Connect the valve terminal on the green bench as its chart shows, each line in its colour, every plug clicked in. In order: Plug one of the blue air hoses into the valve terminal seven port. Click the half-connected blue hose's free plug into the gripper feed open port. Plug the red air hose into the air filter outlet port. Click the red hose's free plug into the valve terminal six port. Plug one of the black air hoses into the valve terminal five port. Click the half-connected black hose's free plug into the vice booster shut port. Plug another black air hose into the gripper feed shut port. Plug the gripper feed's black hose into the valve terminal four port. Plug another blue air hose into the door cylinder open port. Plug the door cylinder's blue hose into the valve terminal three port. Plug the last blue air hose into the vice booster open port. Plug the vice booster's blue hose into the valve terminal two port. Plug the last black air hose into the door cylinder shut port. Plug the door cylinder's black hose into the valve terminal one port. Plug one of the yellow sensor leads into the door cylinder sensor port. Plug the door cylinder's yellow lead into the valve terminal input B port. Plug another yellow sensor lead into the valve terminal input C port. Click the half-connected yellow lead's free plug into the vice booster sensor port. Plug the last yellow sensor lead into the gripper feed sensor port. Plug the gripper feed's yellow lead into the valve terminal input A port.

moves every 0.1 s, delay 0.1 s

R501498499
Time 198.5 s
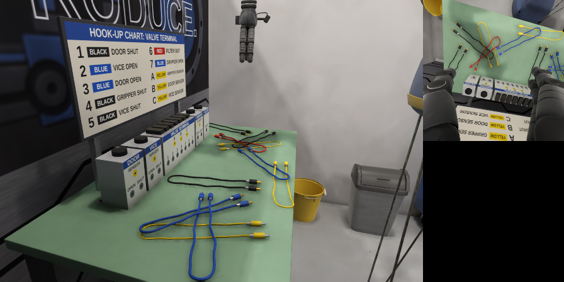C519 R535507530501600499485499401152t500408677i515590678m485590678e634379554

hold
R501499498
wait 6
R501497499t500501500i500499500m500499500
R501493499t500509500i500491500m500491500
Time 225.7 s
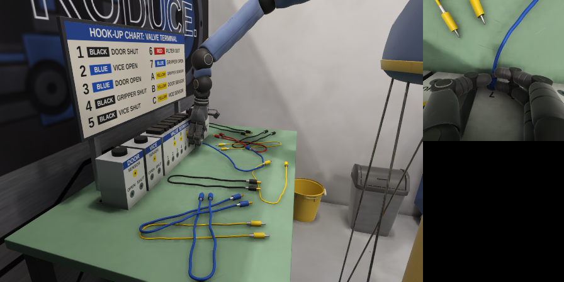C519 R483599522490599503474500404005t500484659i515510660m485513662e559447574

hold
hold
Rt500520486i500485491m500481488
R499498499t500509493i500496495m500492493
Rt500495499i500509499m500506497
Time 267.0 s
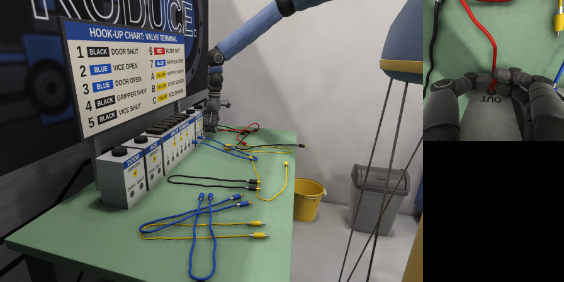C519 R500599568496600501473500404005t500484658i515510660m485513660e588447590

hold
R495497501
R491497502
R490498502
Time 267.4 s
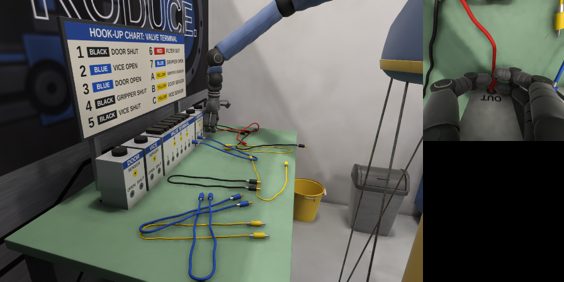C519 R499599568496600501473500404005t500484658i515510660m485513660e588447590

R490497501
R490497502
R491498502
hold
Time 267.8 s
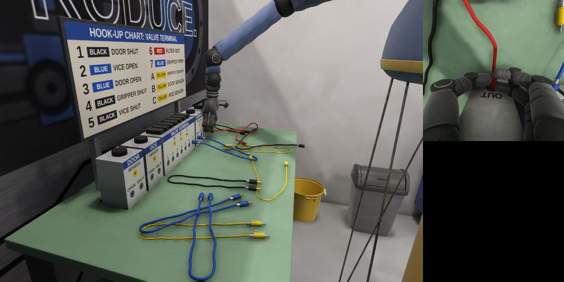C519 R498599569496600501473500404005t500484658i515510660m485513660e586448589

R493497501
R496497500
R500497499
R500497498
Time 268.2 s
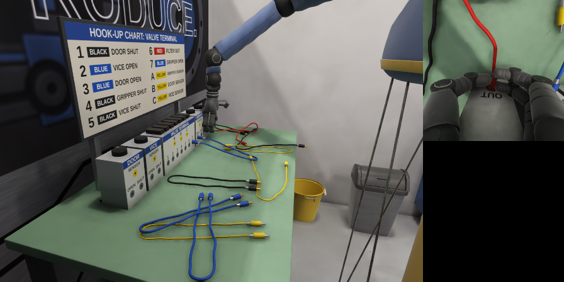C519 R498599569496600501473500404005t500484658i515510660m485513660e586448589

R500497498
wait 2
Rt500519488i500485491m500483491
Rt500508494i500496495m500494495
Rt500495500i500509499m500506499
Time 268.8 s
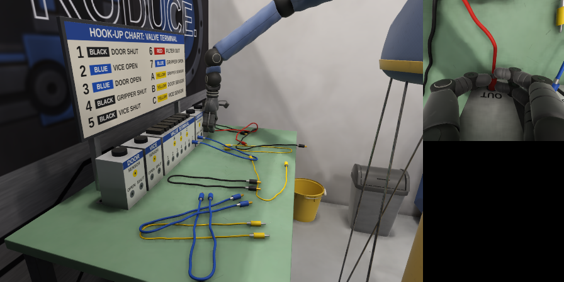C519 R498599568496600501473500404005t500484658i515510660m485513660e587448590

Rt500490502i500514500m500511500
Rt500489502i500515502m500512501
Rt500492500i500509501m500511501
Rt500498499i500503501m500508501
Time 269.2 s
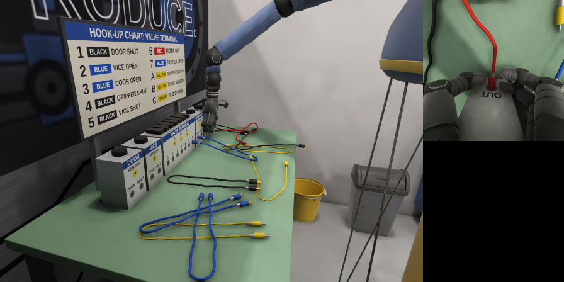C519 R497599568496600501473500404026t500475660i515523660m485523660e587448590

Rm500505500
hold
Rm500501500
Rm500500501
Rm500499501
Rm500498501
Rm500498500
R503492499m500497500
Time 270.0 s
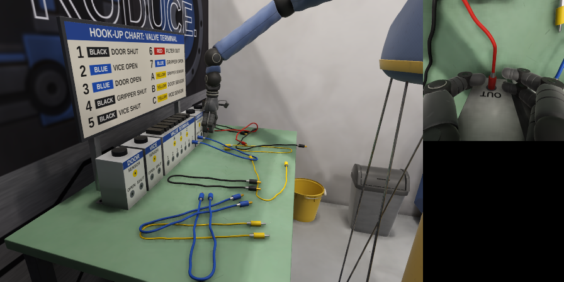C519 R497599568496600501473500404029t500474659i515525660m485527661e587448590

R505482498m500497499
R509474497500497500500e509490505
R513472494500490500500
R518477490500479499500
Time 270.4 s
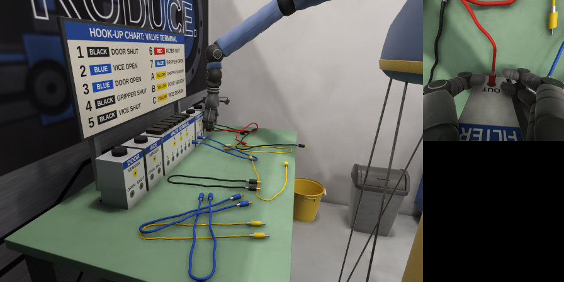C519 R499593568495600501475500403028t500474659i515525660m485524660e590445591

R524488485500466498500
R527495482500456498500
R527499481500451498500e508497503
R526500482501450499500e508496503
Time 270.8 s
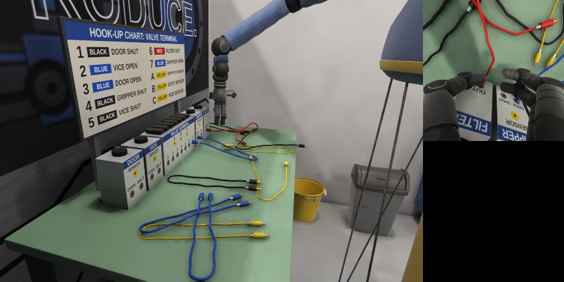C519 R508587562496600499520500402028t500474659i515525660m485524660e598442594

R523500483501450499500e506498502
R524499483501450498500e506500502
R524499483501449498500e505498502
R525500483501449499500e506499502
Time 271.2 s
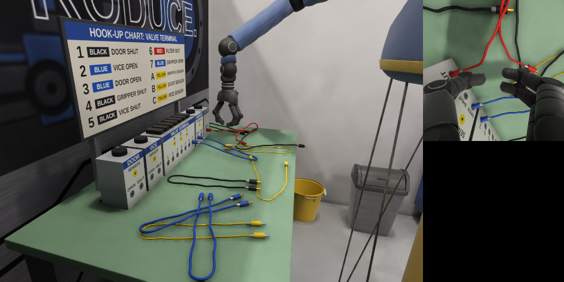C519 R518588555498600499581501441028t500474659i515525660m485524660e601441596

R524500482501449499500e506500502
R526501481501450499500e507502502
R527503480501453499500e505500502
R526508482501461500500e505503501
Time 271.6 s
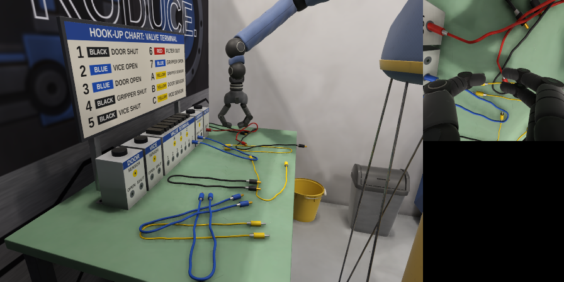C519 R528589548500600500599500511028t500474659i515525660m485524660e604441596

R520513485500474500500e502507500
R515517491500486499500e498509499
R507517495e494508498
R503513498500499500500
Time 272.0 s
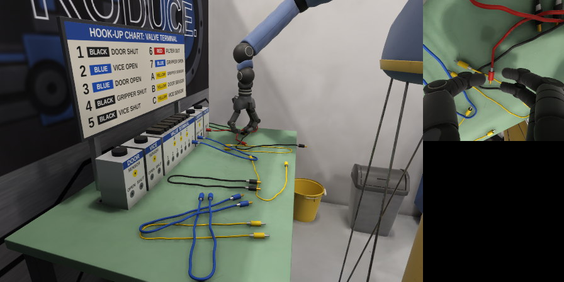C519 R536593542500600500587500550028t500474659i515524660m485524660e605443596

R501506499
hold
hold
hold
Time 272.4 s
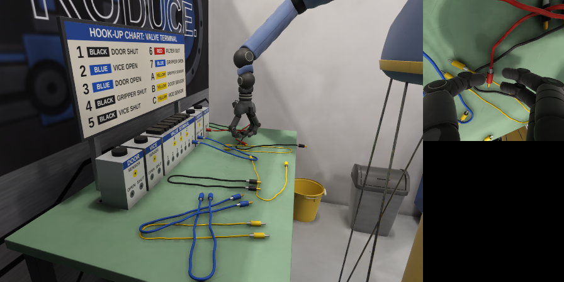C519 R537598542500600500586500552028t500474659i515524660m485524660e603444596

hold
R498504496497497499500
R497509494495494497500
R497513494496495497500
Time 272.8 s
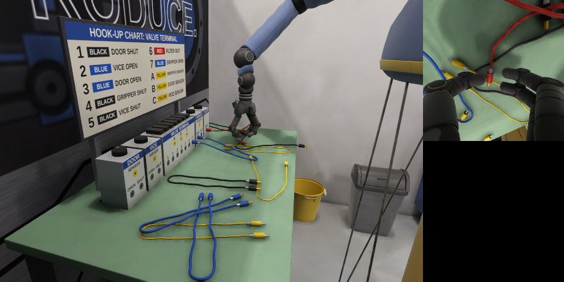C519 R537599541501600499585500553028t500474659i515524660m485524660e603444596

R498514496498497498500
R500513497e494511497
R501509499e500511499
R502504499
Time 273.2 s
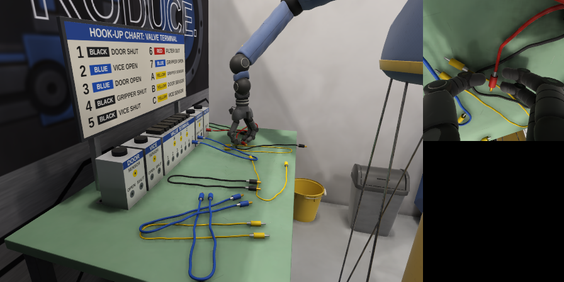C519 R536605540504600495582499558028t500474659i515524660m485524660e598447594

hold
hold
hold
Rt500504500i500495500m500495500
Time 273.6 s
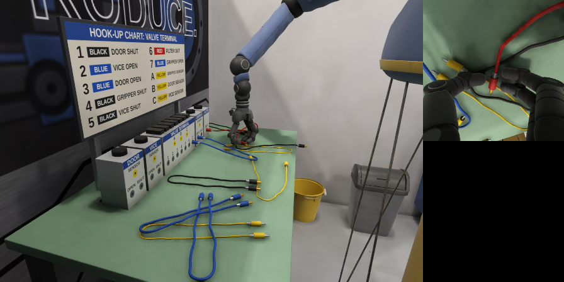C519 R536606540504600495582500558028t500474659i515524660m485524660e598449594

hold
Rt500504500i500495500m500495500
Rt500504500i500495500m500495500
Ri500495500m500495500
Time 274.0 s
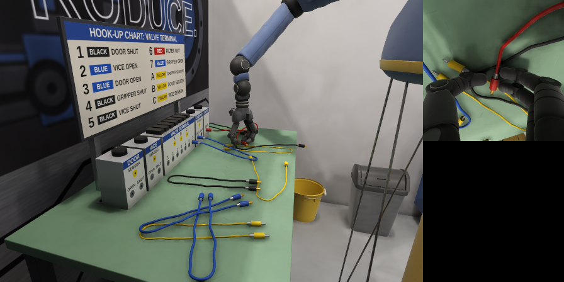C519 R536606540504600495582500558020t500477659i515520660m485520660e598449594

Rt500504500i500495500m500495500
Rt500504500i500494500m500501500
Rt500504500i500495500m500502500
Rt500505499i500494499
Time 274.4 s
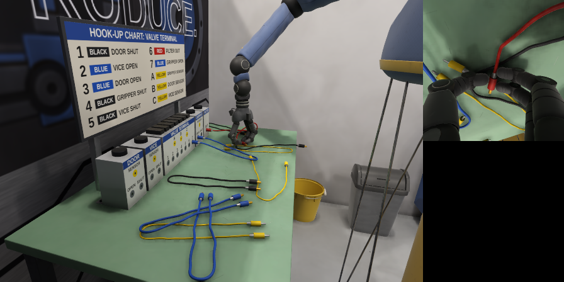C519 R536606540504600495582500558012t500480659i515515660m485515660e598449594

Rt500500499i500494499
Rt500503498i500497498m500497499
Ri500497498
R501496499
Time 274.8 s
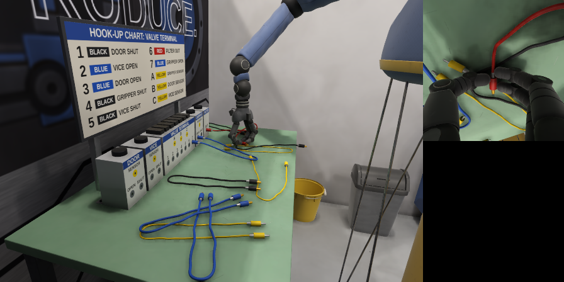C519 R536607540504600495582500557009t500482658i515510661m485517660e598449594

R501492499t500503499
R501484499
R501474499t500503499m500498500
R500468499t500504498i500496498m500497499
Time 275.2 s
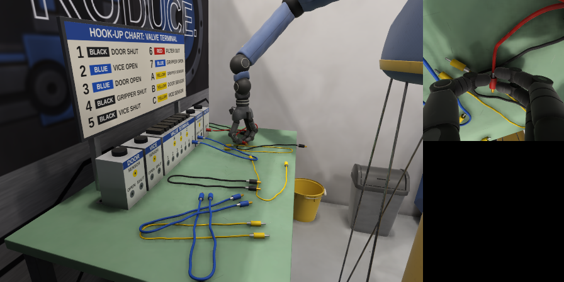C519 R536604540504600495582500557007t500483658i515510660m485515659e600448595

R501469499
R501477499t500505498i500495498m500496499
R501488498t500506497m500496498
Ri500494497
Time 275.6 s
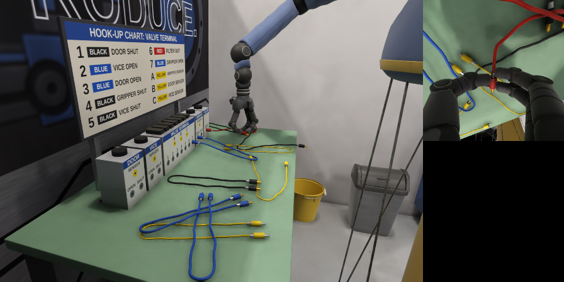C519 R536593540503600495582500557006t500484658i515511660m485515660e606444597

R500499499t500507497m500495498
hold
R502492499498503500500t500508496i500493496m500494497
R503482498496507499500
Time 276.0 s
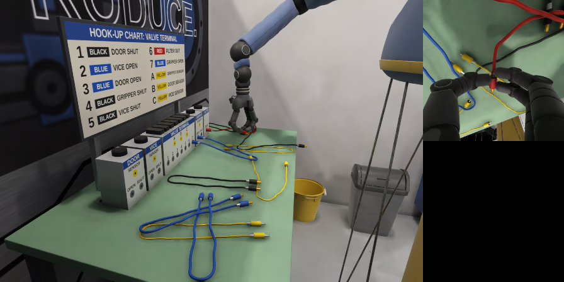C519 R536592540504600495582500557006t500484659i515511661m485515660e605444597

R503469497491513497500t500509495i500491496m500493497
R503457496482521494500
R504450497473528494500t500510494i500491495m500492496
R506449498468533495500
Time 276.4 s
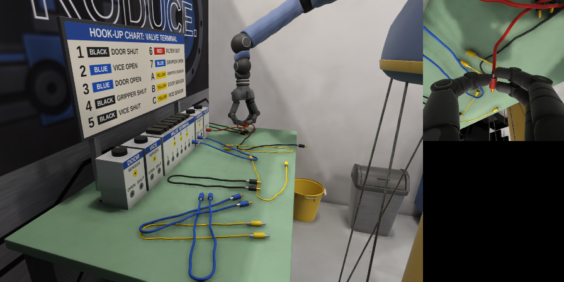C519 R536580538506598480591503541006t500484659i515510661m485515660e616441599

R505450497470536499500t500511494i500490494m500491496
R503454495477536503500e578497503
R500458492485536505500t500512493i500489493m500490495e578500498
R492474485495536505500e556503497
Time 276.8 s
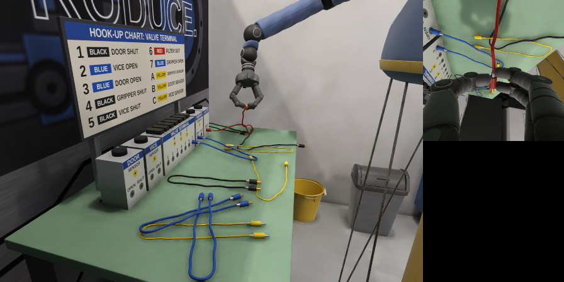C519 R537560537488583445599508490006t500484659i515510661m485515660e646438602

R483493480505536503500t500513492i500488493m500489495e523502498
R476504478510534500500e493502501
R478508481512530498500t500514491i500487492m500489494e473503502
R481511485512525495500e454502502
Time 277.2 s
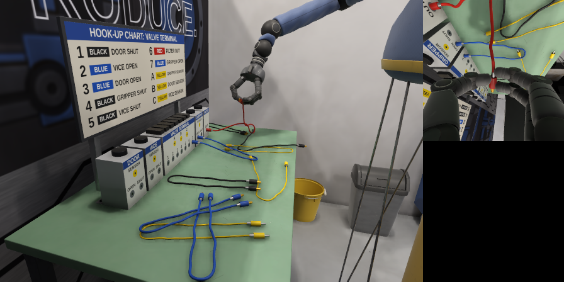C519 R531555530461583461582512444006t500484659i515510661m485514661e657439601

R483512486512523494500t500515491m500488494
R484512487512522494500
R486511487511519493500t500516490i500486492m500487493
R487510487510518492500
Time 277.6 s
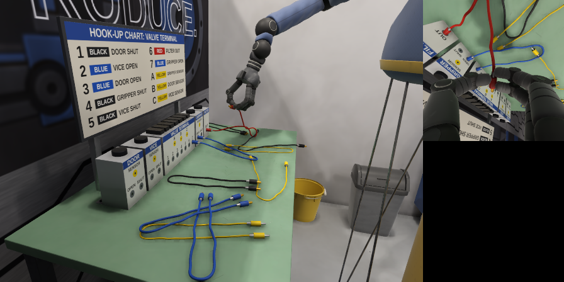C519 R523561526460591489560517422005t500484659i515510661m485514661e634439601

R487510487509517492500t500517489i500485491m500486493
R486510487509517492500
R485510487509518492500t500518488i500484490m500485492
R483512486508520492500
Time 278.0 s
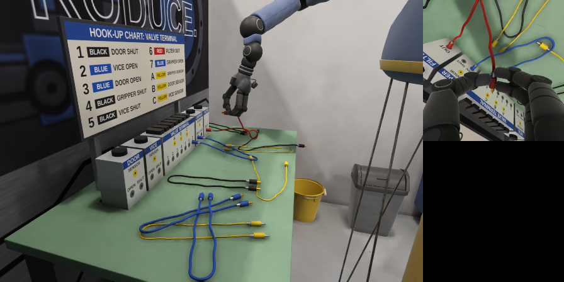C519 R518566522470595509541521411005t500484660i515510662m485514661e601440596

R482514485506521493500t500519487i500483489m500484491
R481516484506521493500
R481517484506522494500t500520487
R475521481505525496500
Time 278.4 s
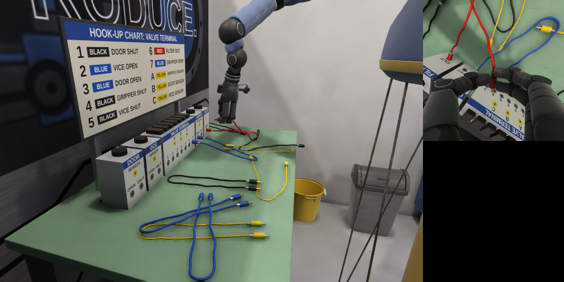C519 R510572517485596524517526405005t500484660i515510662m485514661e570442582

R469526477505529498500t500521486i500482488m500483490
R467531476505528499500e442514447
R468534480504522500500t500522485i500481488m500482490e448505447
R472533491502514500500e465505461
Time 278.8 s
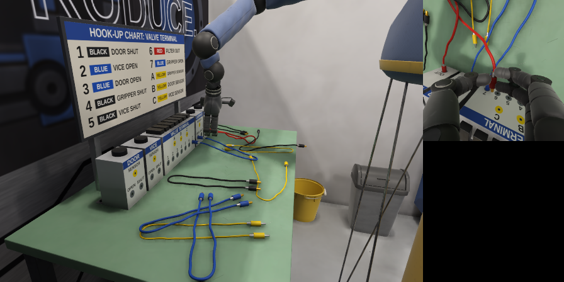C519 R500581511499595532485531406005t500484660i515510662m485514661e544448561

R480531503t500523484i500480487m500481489e484513479
R486526510500501501500e495516491
R487515510t500524483i500479486m500480488e499510497
R489505506e499504498
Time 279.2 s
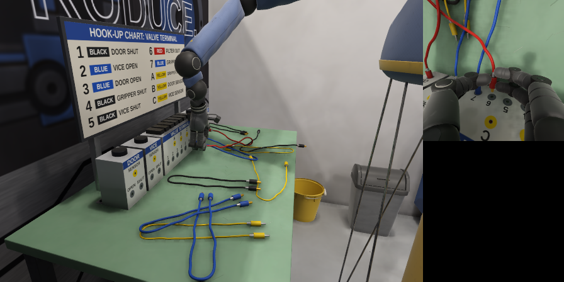C519 R488597510506594535469535411005t500484660i515510662m485514661e534452550

hold
hold
R501498499
hold
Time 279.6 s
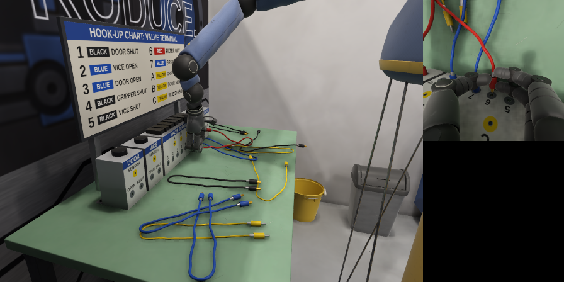C519 R485599511505594534470534411005t500484660i515510662m485514661e534452549

hold
hold
hold
R499496500
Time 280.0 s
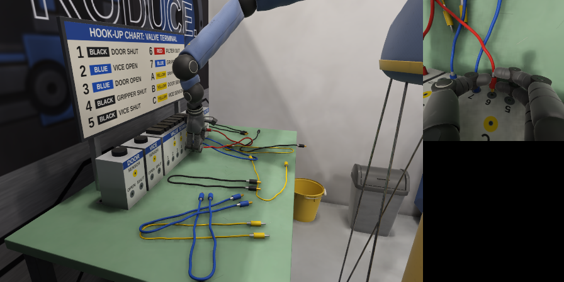C519 R485599511505594534470534411005t500484660i515510662m485514661e534452549

R498494500
R497495500
R498499501
R498500501
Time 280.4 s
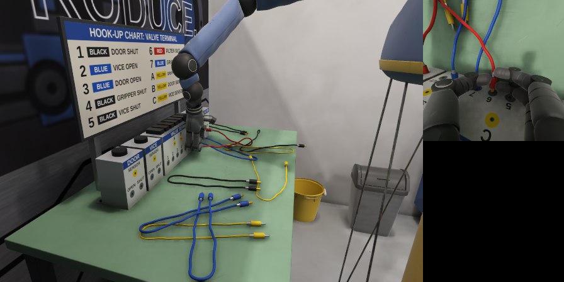C519 R484598512505594534470534411005t500484660i515510662m485514661e534452549

R498500501
R498499500
R497499500
R496499501
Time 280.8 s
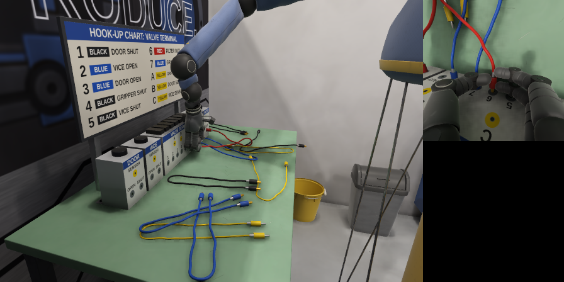C519 R483599512505594534470534411005t500484660i515510662m485514661e534452549

R495499502
hold
hold
hold
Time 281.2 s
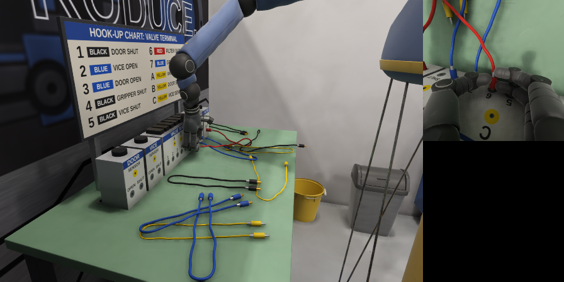C519 R481598513504594534470534411005t500485660i515510662m485515661e533452549

R497499502
R493499503
R491499503
R490499504
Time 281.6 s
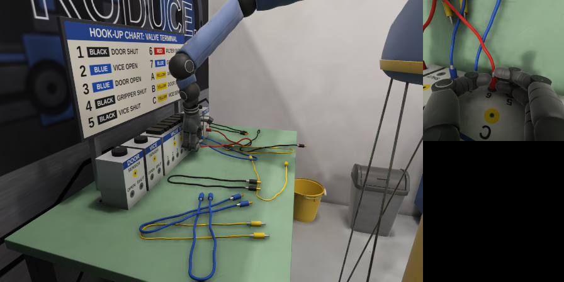C519 R481598513504594534470534411005t500485660i515510662m485515661e533452548

R491499503
R491499503
hold
hold
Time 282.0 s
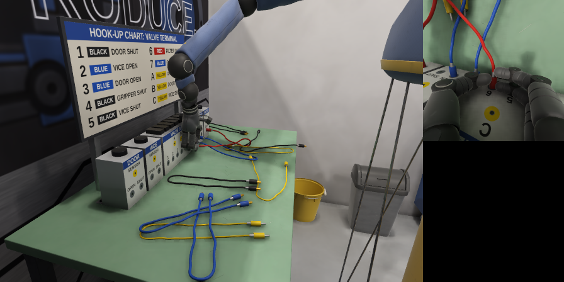C519 R480598513504594534471534411005t500485660i515510662m485515661e533453548

R495499502
R499499501
hold
R499499501
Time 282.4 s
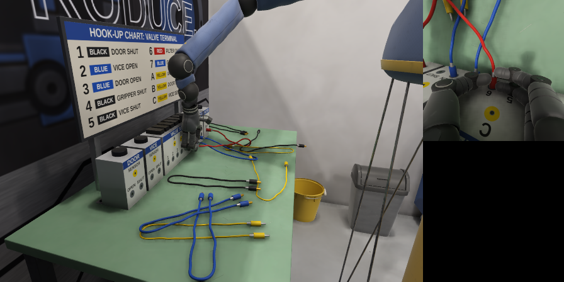C519 R480598513504594534471534411005t500485660i515510662m485515661e533453548

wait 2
Rt500521484i500482487m500482489
Rt500509493i500494493m500493495
Rt500495497i500509497m500505498
Rt500490499i500514498m500509499
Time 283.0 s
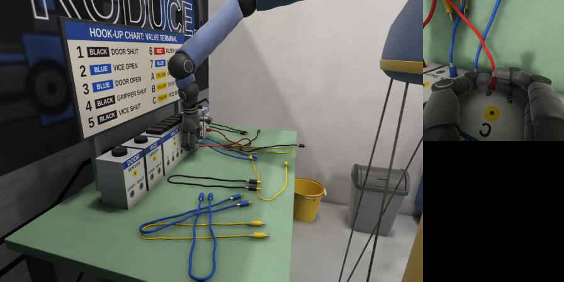C519 R480598513504594534471534411005t500484660i515510662m485515661e533452548

Rt500488500i500515499m500510500
R499498498500501500500t500492501i500509501m500510502
Rt500498500m500509502
Rm500507502
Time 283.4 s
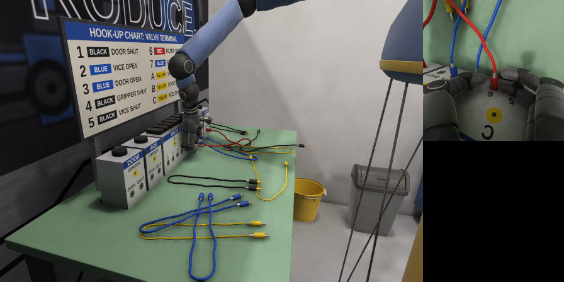C519 R480599514504594534471534411026t500474659i515524660m485522659e534452549

Ri500499500
hold
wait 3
Rm500503501
R499492496
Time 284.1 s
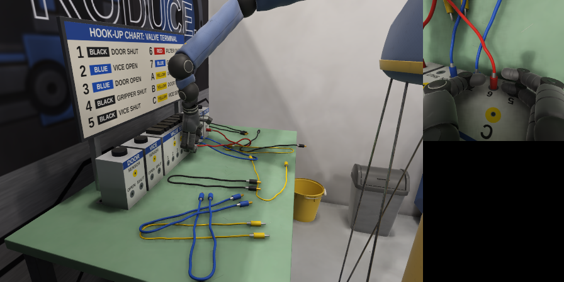C519 R480599514504594534471534411028t500474658i515524660m485526660e533452549

R501482492m500502501
R505475487500498500500m500501501
R510472483500492500500m500499501e501483504
R518477477499481500500m500497500
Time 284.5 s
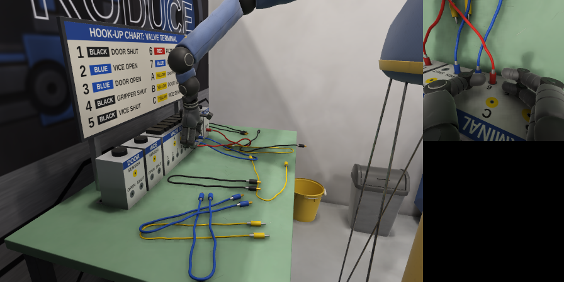C519 R481592510503594534473534410029t500474658i515524660m485528661e534450549

R525486470498468499500m500497499
R531495467498457498500
R530498467498452498500e512494514
R526499470498453498500e515495518
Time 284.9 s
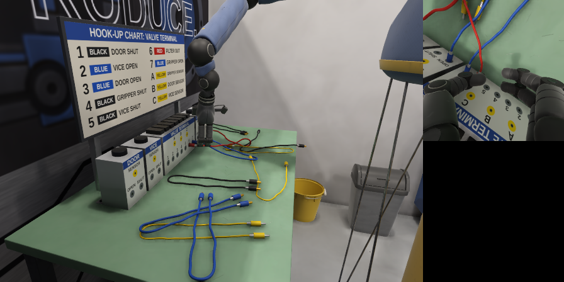C519 R491587498488595529521531408027t500474658i515524660m485525660e536444553

R524499473498454498500e519497520
R523500476498456498500m500499500e521497521
R521499477499457497500e521500523
R520499478499457497500e521499520
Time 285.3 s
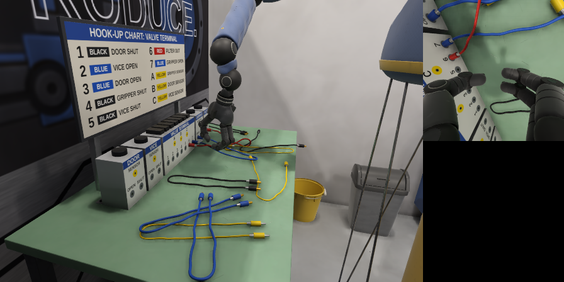C519 R500587487476596515575528440027t500474659i515524660m485525660e542442560

R519500478499457497500
R518499478499457497500
R520499478500456497500e514498512
R521499476500454497500e509496508
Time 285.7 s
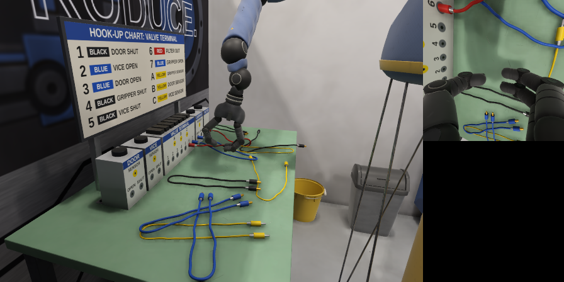C519 R508588477476597499597524497027t500475659i515524660m485524660e548441565

R520499475501454497500e502496504
R521500474501453497500e504507503
R523500473502453498500e501511501
R526500471502452498500e491505492
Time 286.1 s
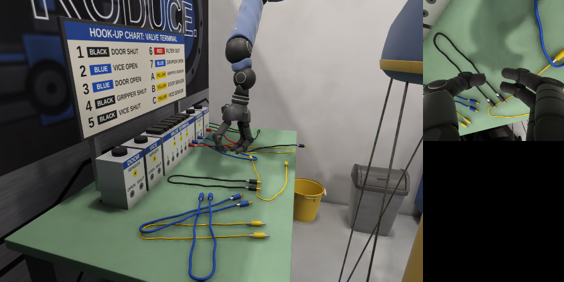C519 R517588466484598487578520559027t500475659i515524660m485524660e549441566

R527501467503452499500e486511487
R527503465503454499500e489527486
R526508469502463499500e490529485
R521513475501475499500e488522483
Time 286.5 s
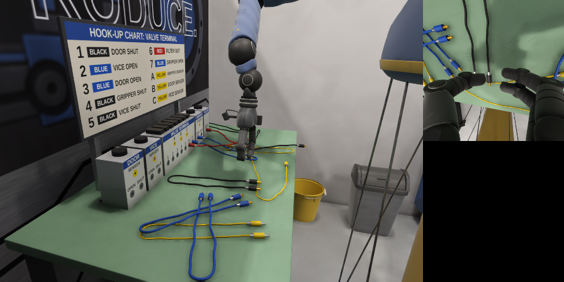C519 R528589453496599484523516596027t500475659i515524660m485524660e543447560

R514516484501486500500
R508518492
R503513497
R501505499
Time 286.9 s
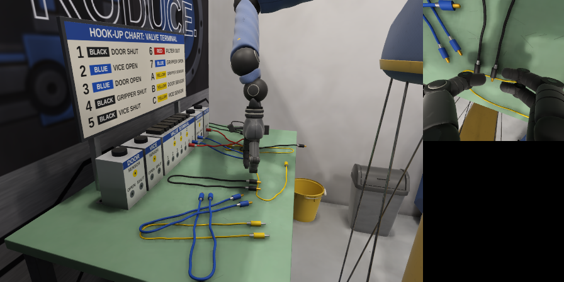C519 R533597447499599485506515599027t500475659i515524660m485524660e538455554

hold
R502499499
hold
R501499499
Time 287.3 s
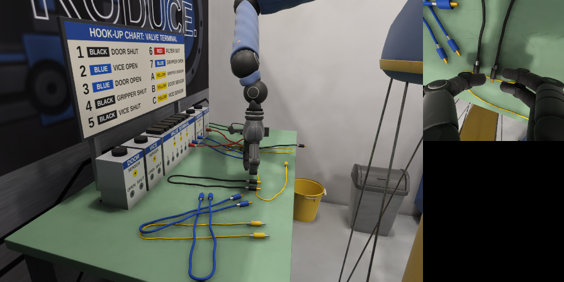C519 R533597447499599485506515599027t500475659i515524660m485524660e538456554

R500500499
R500506498500499497500
R500512496500499494500
R499517495500500495500
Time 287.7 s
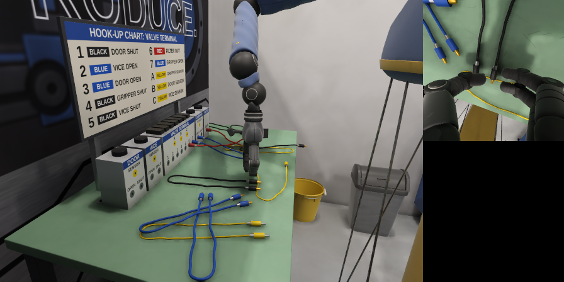C519 R533599447502599485506515599027t500475659i515524660m485524660e538457553

R499518496500500497500
R501515498
R501510499
R501504500
